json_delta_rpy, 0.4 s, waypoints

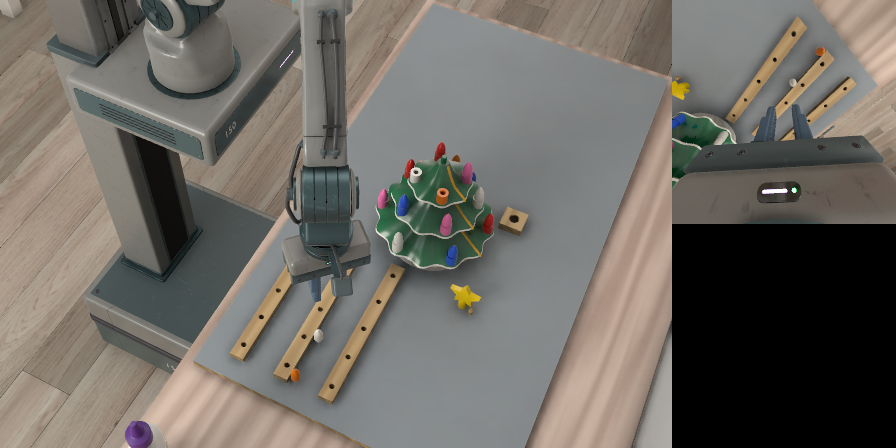R 489 -310 125, 0 0 -100, -70 -72 0, 23. Base. Camera 786 -860 1155, -27 52 -81, 89 46 0

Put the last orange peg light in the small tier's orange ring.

{"arm": {"position": {"x": 0.6, "y": -100.9, "z": -55.4}, "rotation": {"roll": 0.0, "pitch": 0.0, "yaw": -0.5}}}
